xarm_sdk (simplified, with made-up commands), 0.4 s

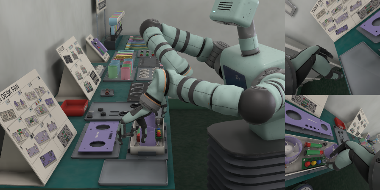R 405 -74 102, -2 3 -100, 50 -87 -3, 10, tips 12 23 104, 13 55 106, 5 37 58. L 569 220 132, 0 0 -100, -100 0 0, 36, tips 13 -6 104, 13 -73 105, 5 -36 62. Base. Camera 781 1331 618, -21 -93 -29, -98 22 -1
right.set_servo_cartesian([405.1, -74.4, 101.6, -178.0, 0.4, 29.9])
right.set_gripper_position(106)
right.move_thumb(12.3, 23.2, 104.4)
right.move_index(12.5, 54.9, 105.8)
right.move_middle(5.3, 36.6, 57.6)
left.set_servo_cartesian([568.9, 220.0, 132.4, 179.9, 0.0, -90.1])
left.set_gripper_position(380)
left.move_thumb(12.9, -6.0, 104.2)
left.move_index(13.1, -72.9, 104.9)
left.move_middle(5.2, -36.4, 62.4)
base.move(0.0, 0.0, 0.0)

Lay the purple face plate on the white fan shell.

right.set_servo_cartesian([405.2, -74.8, 111.0, -178.1, 0.6, 29.8])
right.set_gripper_position(89)
right.move_thumb(12.4, 24.1, 104.3)
right.move_index(12.4, 54.6, 105.7)
right.move_middle(5.3, 36.5, 60.9)
left.set_servo_cartesian([569.2, 219.8, 132.1, 179.9, 0.0, -90.1])
left.set_gripper_position(382)
left.move_thumb(13.0, -5.8, 104.2)
left.move_index(13.2, -73.1, 104.9)
left.move_middle(5.1, -36.6, 61.6)
base.move(0.1, 0.0, 0.0)
